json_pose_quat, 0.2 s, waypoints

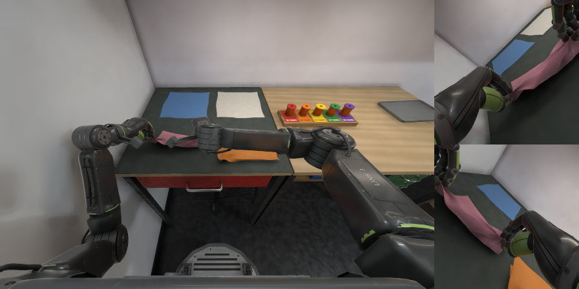R 527 72 882, 29 7 -95, 93 23 30, 1, tips 17 40 123, 22 56 126, 5 56 125, -13 50 122, -28 52 109. L 523 271 881, 28 -7 -96, -93 23 -29, 1, tips 16 -42 122, 21 -57 125, 4 -59 124, -12 -54 122, -27 -56 109. Base. Head 0 49. Camera 101 1 1323, 66 0 -75, 0 -100 0
{"right": {"position": [0.527, 0.072, 0.882], "rotation": [0.092, 0.608, 0.780, 0.119], "gripper": 0.001, "thumb": [0.017, 0.040, 0.123], "index": [0.022, 0.056, 0.126], "middle": [0.005, 0.056, 0.125], "ring": [-0.013, 0.050, 0.122], "little": [-0.028, 0.052, 0.109]}, "left": {"position": [0.523, 0.271, 0.881], "rotation": [0.091, -0.611, 0.778, -0.115], "gripper": 0.001, "thumb": [0.016, -0.042, 0.122], "index": [0.021, -0.057, 0.125], "middle": [0.004, -0.059, 0.124], "ring": [-0.012, -0.054, 0.122], "little": [-0.027, -0.056, 0.109]}, "base": [0.000, 0.000, 0.000], "head": [-0.001, 0.850]}

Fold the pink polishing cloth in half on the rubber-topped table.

{"right": {"position": [0.512, 0.072, 0.873], "rotation": [0.087, 0.608, 0.781, 0.114], "gripper": 0.000, "thumb": [0.016, 0.050, 0.120], "index": [0.021, 0.048, 0.123], "middle": [0.005, 0.053, 0.123], "ring": [-0.013, 0.051, 0.122], "little": [-0.027, 0.053, 0.109]}, "left": {"position": [0.508, 0.270, 0.873], "rotation": [0.086, -0.608, 0.781, -0.112], "gripper": 0.000, "thumb": [0.016, -0.050, 0.120], "index": [0.021, -0.051, 0.123], "middle": [0.004, -0.057, 0.123], "ring": [-0.012, -0.055, 0.122], "little": [-0.027, -0.057, 0.109]}}
